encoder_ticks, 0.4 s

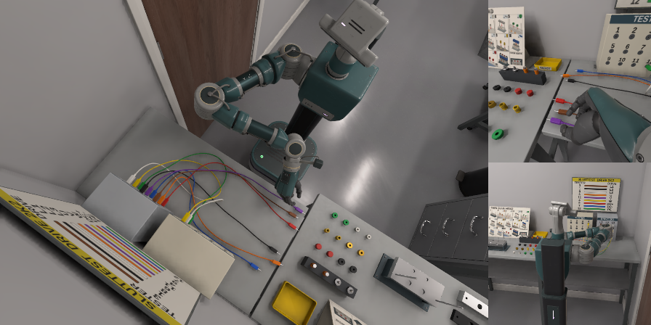R joints 95 26 -100 129 -141 69 -46, 441 133 64, 5 59 -81, 100 -9 -1, 10, tips 15 29 124, 15 64 125, 6 43 74, -10 40 66, -22 39 59. Torso joints 598. Base. Camera 704 -1 1003, -28 -11 -95, -55 84 6
3127,2342,915,3515,441,2836,1528,10,15,29,124,15,64,125,6,43,74,-10,40,66,-22,39,59,598,0,0,2048

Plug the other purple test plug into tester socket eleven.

3109,2334,888,3491,409,2780,1507,10,15,29,124,15,64,125,6,44,73,-10,40,65,-21,39,59,598,0,0,2048
